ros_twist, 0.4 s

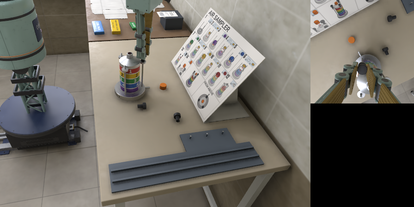R 599 -588 187, 0 0 -100, -58 -81 0, 25. Base. Camera 430 -1359 632, 22 72 -66, 97 -23 7

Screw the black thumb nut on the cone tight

twist: {linear: {x: 0.000, y: 0.000, z: 0.000}, angular: {x: 0.00, y: 0.00, z: -0.01}}
gripper: {position: 0.040}
cmd_vel: {linear: {x: 0.000, y: 0.000}, angular: {z: 0.000}}
